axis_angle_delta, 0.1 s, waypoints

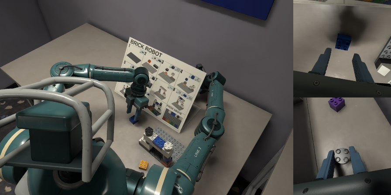R 710 -178 21, 31 61 -73, 89 -45 0, 31. L 426 20 56, -26 14 -96, -51 -86 1, 46. Base. Camera -129 -259 856, 63 24 -74, 34 -94 -2

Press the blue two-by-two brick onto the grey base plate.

right position: -0.1 0.0 1.0; rotation: 0.96 -0.02 0.26 0.6; gripper: 2.1
left position: 0.0 0.0 0.1; rotation: -0.94 -0.15 -0.32 0.2
base: 0.0 0.0 0.0
